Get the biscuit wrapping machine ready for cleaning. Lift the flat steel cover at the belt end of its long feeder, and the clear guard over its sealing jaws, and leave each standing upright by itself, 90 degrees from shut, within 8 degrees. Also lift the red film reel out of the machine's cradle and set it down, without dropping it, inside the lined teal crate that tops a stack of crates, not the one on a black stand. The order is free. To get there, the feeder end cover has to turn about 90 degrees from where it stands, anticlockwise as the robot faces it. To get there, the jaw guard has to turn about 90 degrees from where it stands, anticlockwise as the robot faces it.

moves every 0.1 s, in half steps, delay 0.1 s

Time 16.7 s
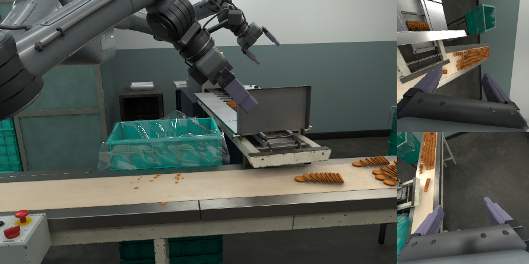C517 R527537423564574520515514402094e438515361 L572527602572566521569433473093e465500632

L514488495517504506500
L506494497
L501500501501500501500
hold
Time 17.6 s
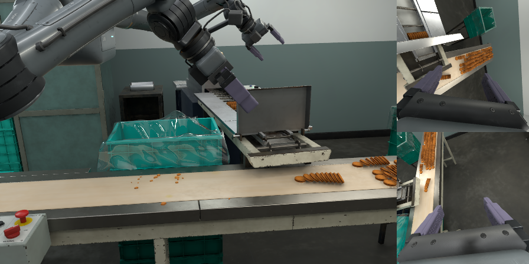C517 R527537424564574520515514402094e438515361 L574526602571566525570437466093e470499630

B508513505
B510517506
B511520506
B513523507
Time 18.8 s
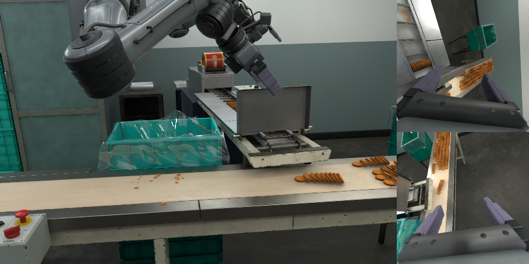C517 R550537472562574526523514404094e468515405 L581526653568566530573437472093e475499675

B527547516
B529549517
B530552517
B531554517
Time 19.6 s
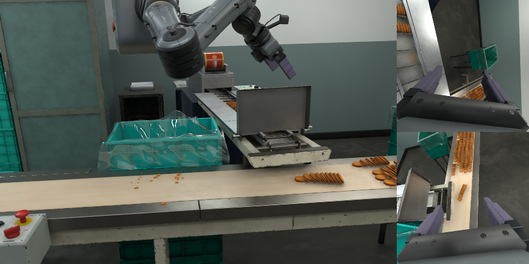C517 R571537531559574532533514407094e495515454 L584526715565566537575437480093e477499723

B535562520
B536563521
B536563521
B536564521
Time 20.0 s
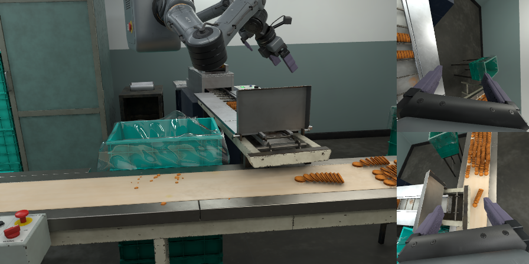C517 R582537575557574536539514409094e514515496 L582526759562566542577437485093e474499764

B536564521
B537564522
B537565522
B537565522
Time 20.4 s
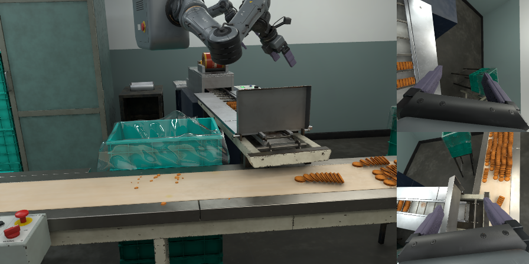C517 R590537616554574540545514412094e527515533 L578526800559566546577437490093e469499797

B537565521
B537564521
B536564521
B536563522
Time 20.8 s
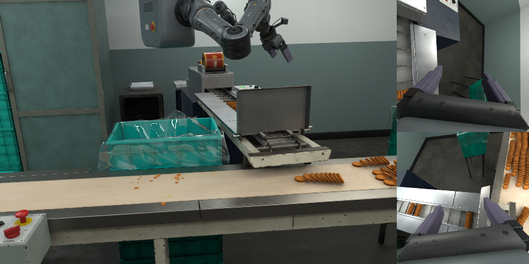C517 R595537658552574543551514415094e537515571 L571526840556566550578437495093e463499831

B536562521
B535561520
B534560520
B533559520
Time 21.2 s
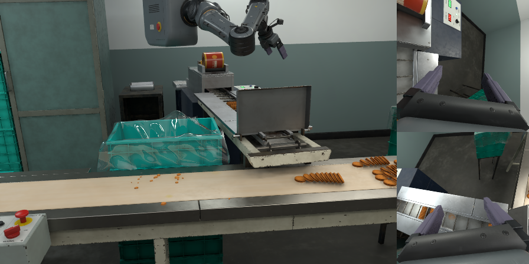C517 R597537698549574546556514419094e545515607 L561526879553566553578437500093e454499862

B533557519
B532556518
B531554518
B530552518
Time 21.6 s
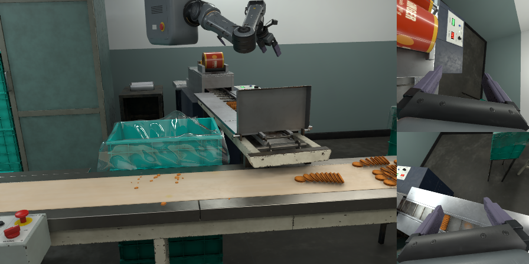C517 R597537735546574549561514422094e550515641 L551526913550566556578437505093e445499890

B529550517
B527547516
B526545515
B524542514
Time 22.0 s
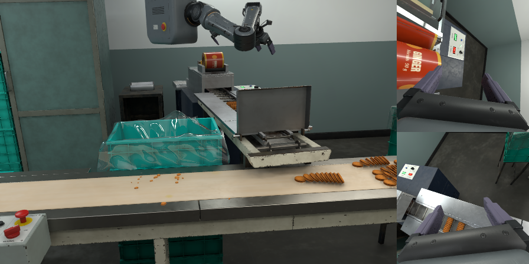C517 R595537767543574552565514425094e553515670 L539526943547566559577437509093e435499913

B523540513
B522537512
B520535512
B518532511
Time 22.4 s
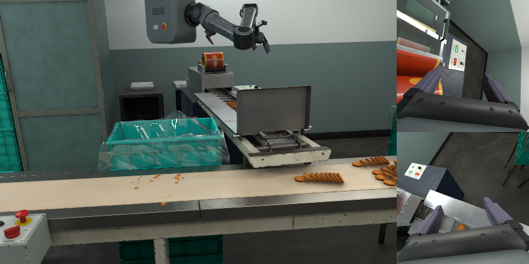C517 R592537792541574553568514428094e554515693 L530526966544566560577437512093e427499931

B517529510
B515525508
B513522507
B512520507
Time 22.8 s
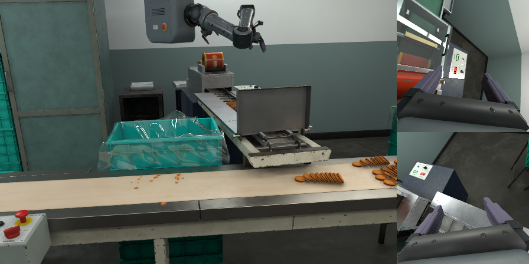C517 R590537810540574554570514430094e555515709 L522526982543566562577437514093e421499944

B510517506
B508513504
B506509503
B504506502
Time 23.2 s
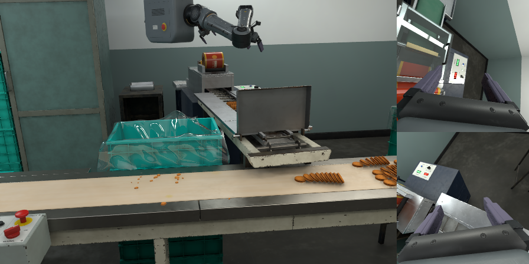C517 R588537820539574555571514431094e555515717 L518526991542566562576437516093e418499950

hold
hold
hold
hold
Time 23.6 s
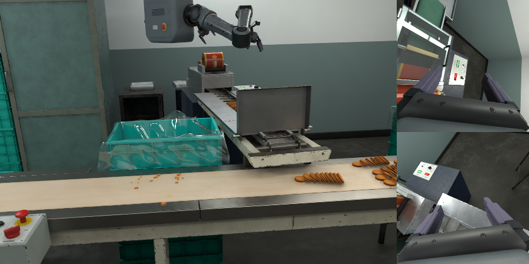C517 R588537822539574555571514431094e555515718 L517526992541566562576437516093e417499951

L500502502500500500495
L503516508500500502500
L507536515498500504483
L512560527499500508500
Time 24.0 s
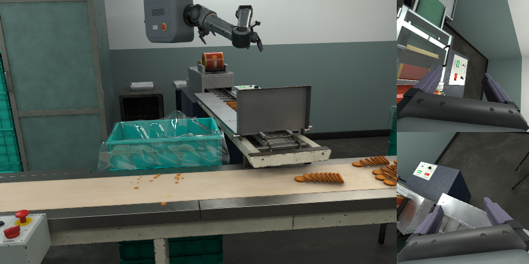C517 R588537822539574555571514431094e555515718 L518528993541567562577438516093e418500951

L515578535499500510469
L518588541499500510500
L518592543499500510482
L518594545499500510500
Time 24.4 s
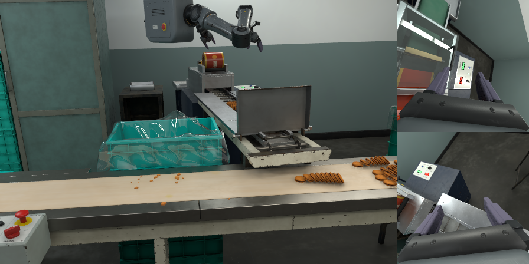C517 R588537822539574555571514431094e555515718 L521543999536570561581444517062e421504950

L518594545499500510490
L518590545499500510500
L518582543499502508497
L520570540
